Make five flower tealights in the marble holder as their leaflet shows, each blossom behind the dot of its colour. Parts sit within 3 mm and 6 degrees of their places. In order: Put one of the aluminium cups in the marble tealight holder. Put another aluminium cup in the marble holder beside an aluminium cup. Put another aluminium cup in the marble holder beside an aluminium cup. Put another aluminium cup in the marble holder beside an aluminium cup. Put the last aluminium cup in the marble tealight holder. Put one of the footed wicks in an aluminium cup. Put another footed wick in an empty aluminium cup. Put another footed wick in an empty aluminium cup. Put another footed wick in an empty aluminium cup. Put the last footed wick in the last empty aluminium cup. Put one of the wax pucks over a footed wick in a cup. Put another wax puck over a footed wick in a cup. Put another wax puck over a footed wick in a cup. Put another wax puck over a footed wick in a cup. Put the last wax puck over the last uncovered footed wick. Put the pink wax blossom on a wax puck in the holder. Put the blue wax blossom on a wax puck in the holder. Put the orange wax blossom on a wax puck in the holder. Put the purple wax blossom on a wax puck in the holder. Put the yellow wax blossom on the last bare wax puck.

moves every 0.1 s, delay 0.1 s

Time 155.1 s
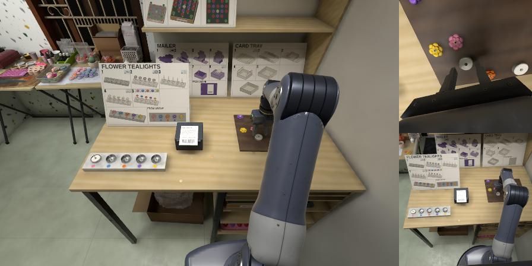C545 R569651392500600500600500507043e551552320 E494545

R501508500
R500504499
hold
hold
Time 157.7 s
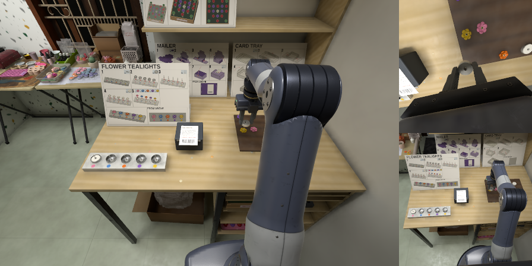C545 R546629388500600500600500506034e540542309 E494545

R449500489
R448500489
R448500489500501501500
R449501489
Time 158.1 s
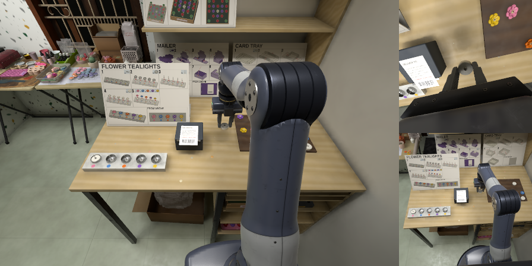C545 R523629383501600500600499505034e531540305 E494545

R449500489
R449500489
R449500489500501501500
R449500489
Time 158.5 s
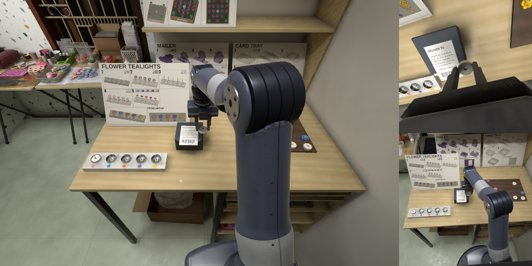C545 R500630379500600500600500504034e523540303 E494545

R449500489
R449501490
R449500490500501500500
R449500489
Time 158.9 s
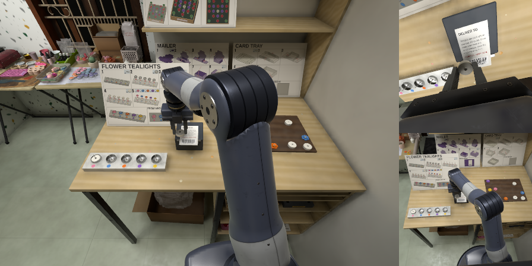C545 R478630374500600500600500503034e514542304 E494545

R450500489
R449500489
R449500489500501501500
R450500489
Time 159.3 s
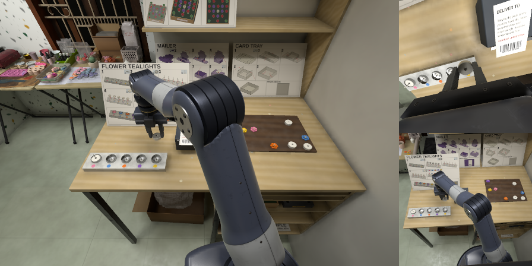C545 R455630369501600500600499502034e503547305 E494545

R450501489
R449501489
R449500490501501501500
R450501490
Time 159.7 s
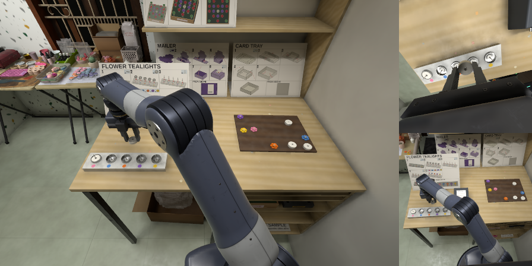C545 R432631365501600499600499501034e490555306 E494545

R455507490
R463513492
R477515495
R491514497
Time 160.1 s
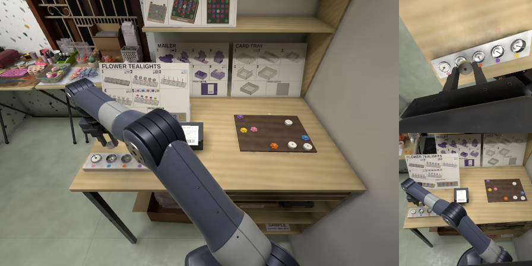C545 R412634360500600500600500500034e478568307 E494545

R499507499
R501502499
hold
hold
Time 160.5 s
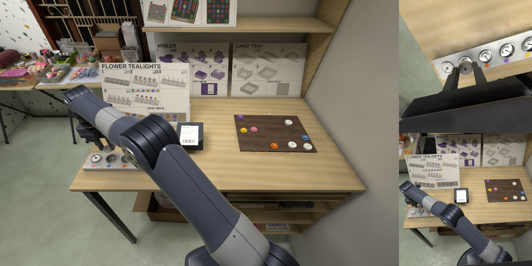C545 R410638360500600500600500500034e476570308 E494545

hold
hold
hold
R502499500
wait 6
R500501496
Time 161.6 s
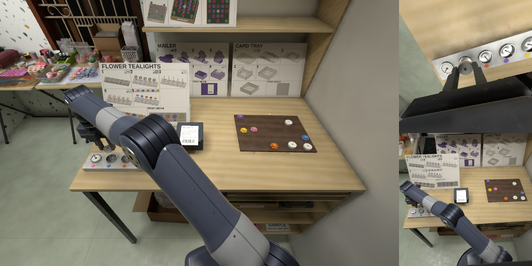C545 R410638360500600500600500500034e476570308 E494545

R499504493
R500506493
R500507496
R500510498
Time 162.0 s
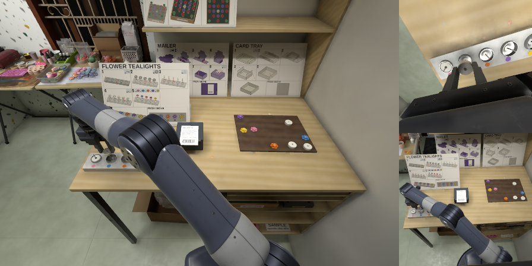C545 R410641358500600500600500500034e476569307 E494545

R501513499
R501515499
R501514499
R501511499
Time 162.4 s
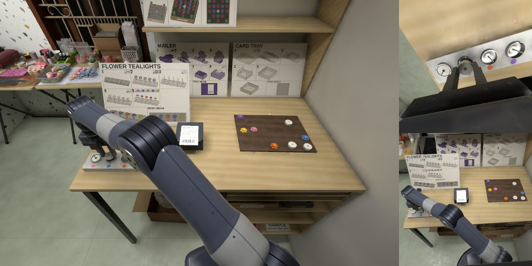C545 R409647358500600500600500500034e475570307 E494545

R501507500
R501503500
R501500500500501500510
R501499499
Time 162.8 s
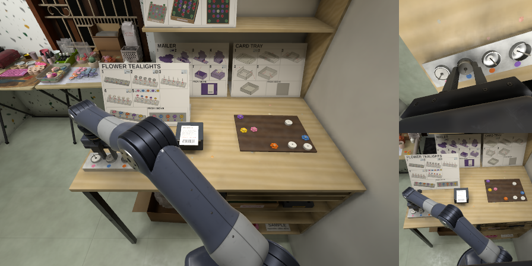C545 R409650358500600500600500500034e475572308 E494545

R501499499500500500500
hold
hold
hold
hold
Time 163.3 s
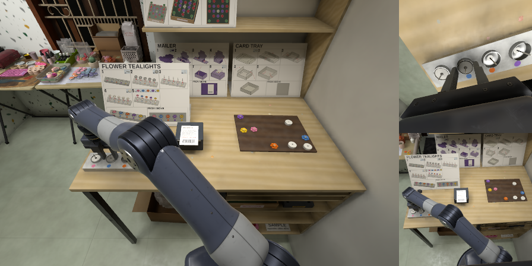C545 R409650358500600500600500499043e475572308 E494545

hold
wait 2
R502492499
R504483499
R512476498
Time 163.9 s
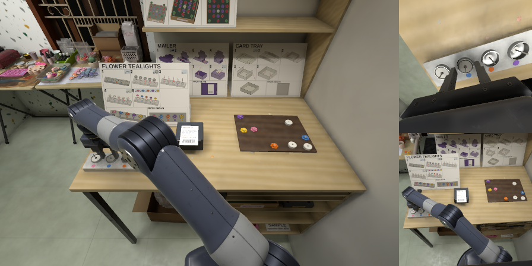C545 R410648358500600500600500499044e475571307 E494545

R523474496
R538481493
R550492491
R555499490
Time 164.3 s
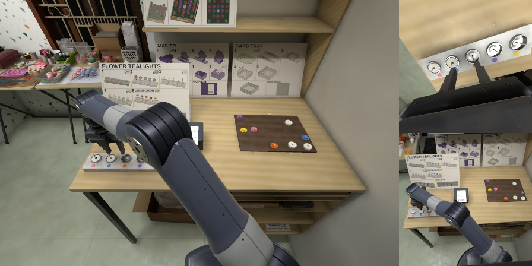C545 R422640356500600500600500499044e483560304 E494545

R555501490
R555501491
R555501491
R555501491
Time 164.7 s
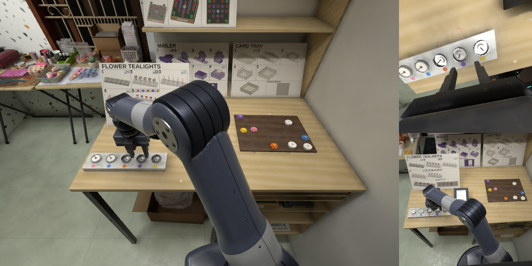C545 R446640352500600500600500499044e498546298 E494545

R555501492
R555501494
R556501495500499499500
R555501497
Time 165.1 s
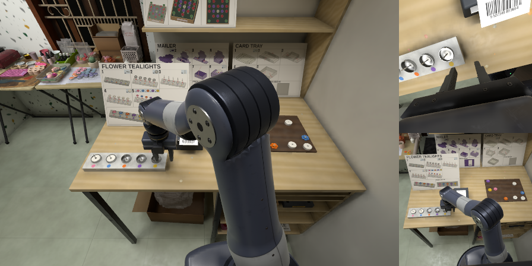C545 R470641349500600500600500499044e511538293 E494545

R555501498
R556502499
R556502501
R556501502
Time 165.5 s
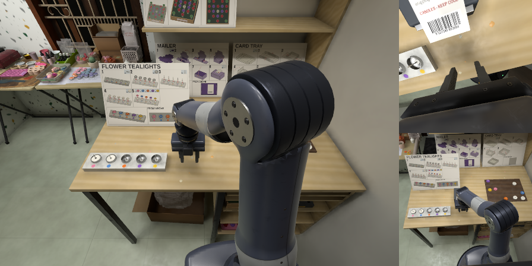C545 R494642349500600500600500500044e522533288 E494545

R556501504
R555502506
R555502507
R554502509
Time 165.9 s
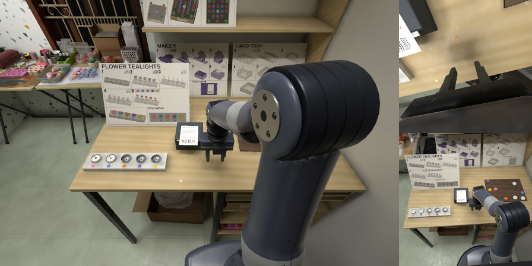C545 R518643351500600500600500500044e530532286 E494545

R555502511
R554502513
R553502514499500499500
R553502516
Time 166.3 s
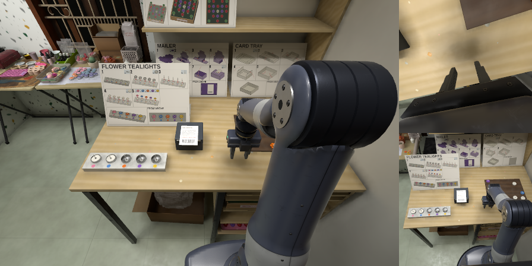C545 R541644356500600500600500500044e537533289 E494545

R552502518
R553502520
R552502521
R551502521
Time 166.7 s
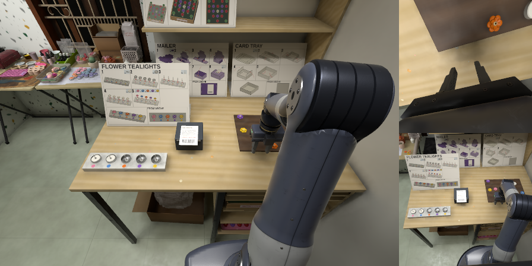C545 R564645364500600500600500500044e545536297 E494545

R551501521
R551502520
R551502520
R548503519500499500500
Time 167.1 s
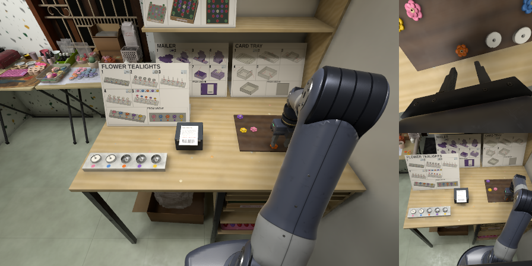C545 R586646373500600500600500500044e556543306 E494545

R544503518
R532505513
R519506507501500499500
R508504502
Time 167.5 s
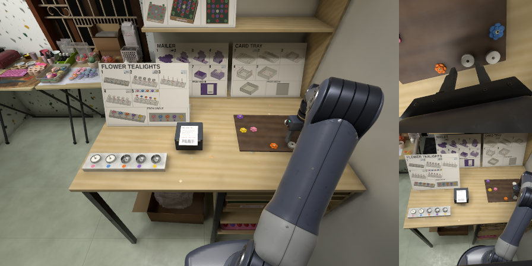C545 R603648380499600499600501501044e566552313 E494545

hold
hold
hold
hold
R499499500
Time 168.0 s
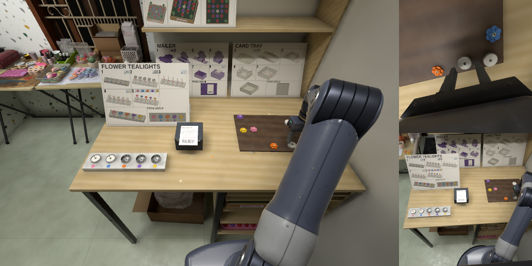C545 R604649381500600500600500501044e567553314 E494545

R498499500
hold
hold
hold
R499508500
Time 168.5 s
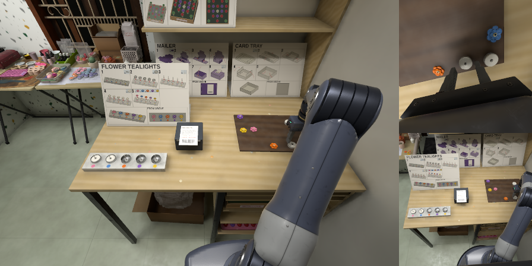C545 R604649381500600500600500501044e567553314 E494545

R499516501
R499514501
R499508500
R500504499
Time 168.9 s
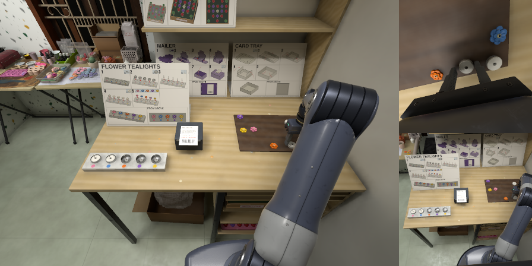C545 R603654381500600500600500501044e567555316 E494545

hold
hold
R499499499500500500497
hold
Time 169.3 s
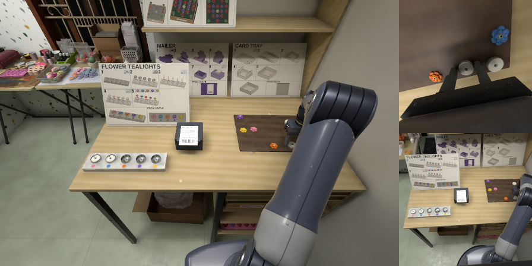C545 R603655381500600500600500501044e568556316 E494545

R500499499500500500497
hold
R500499500500500500497
hold
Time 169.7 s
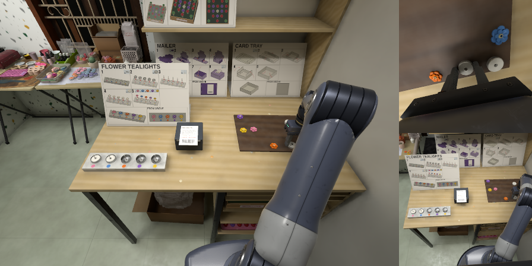C545 R603655381500600500600500501038e568555316 E494545

R499500499500500500497
hold
hold
hold
R499493499
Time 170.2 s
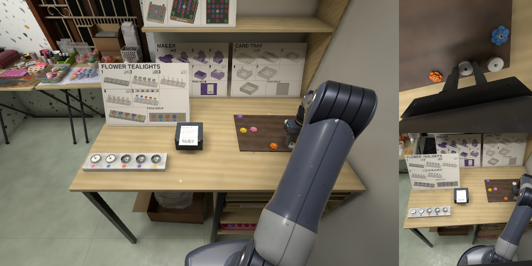C545 R603655381500600500600500501034e568555316 E494545

R496487497
R484485492
R470487487
R460490483
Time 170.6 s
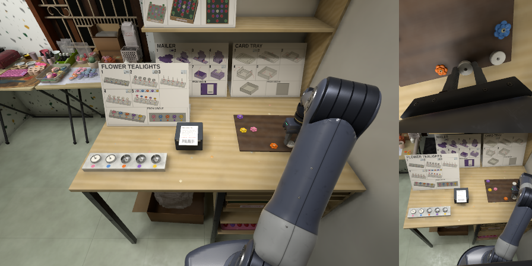C545 R598650379500600500600500501034e565552314 E494545

R454494480
R452495479
R452495479
R451495478
